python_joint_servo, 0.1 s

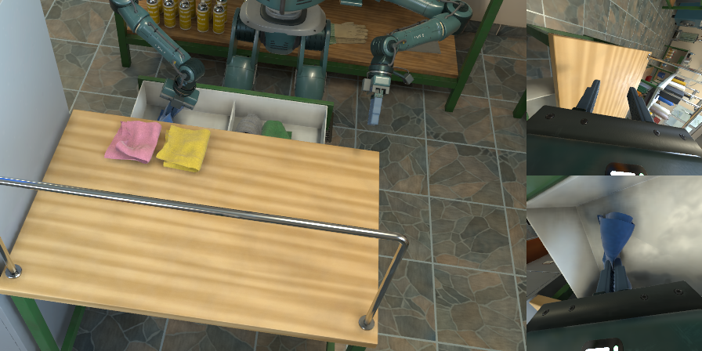R joints 75 56 -105 112 61 -87 63, 385 -316 744, 1 -36 -93, 0 93 -36, 4. L joints 66 74 -66 127 45 -64 -32, 509 300 957, 76 -1 -65, 65 -1 76, 49. Torso joints 332. Base. Camera 1728 38 2210, -61 -1 -79, -11 99 7
right.servo_j([1.310, 0.972, -1.827, 1.954, 1.058, -1.524, 1.104])
right.gripper.move(0.004)
left.servo_j([1.151, 1.293, -1.159, 2.208, 0.780, -1.115, -0.551])
left.gripper.move(0.049)
torso.move(0.332)
base.move(0.000, 0.000, 0.000)

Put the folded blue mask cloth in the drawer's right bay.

right.servo_j([1.313, 0.924, -1.855, 1.940, 1.056, -1.522, 1.146])
right.gripper.move(0.001)
left.servo_j([1.146, 1.294, -1.162, 2.208, 0.774, -1.111, -0.548])
torso.move(0.334)
